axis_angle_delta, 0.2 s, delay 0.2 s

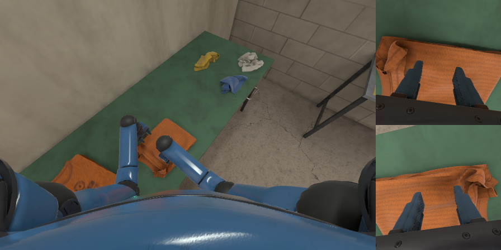R 362 94 912, 4 -3 -100, -79 61 -5, 52. L 495 258 912, 14 -10 -98, 78 -60 17, 52. Base. Head 0 60. Camera 96 0 1749, 50 0 -87, 0 -100 0

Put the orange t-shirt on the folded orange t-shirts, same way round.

right position: 0.0 0.0 0.0; rotation: 0.51 0.86 0.03 0.1
left position: 0.0 0.0 0.0
base: 5.8 -4.4 0.1
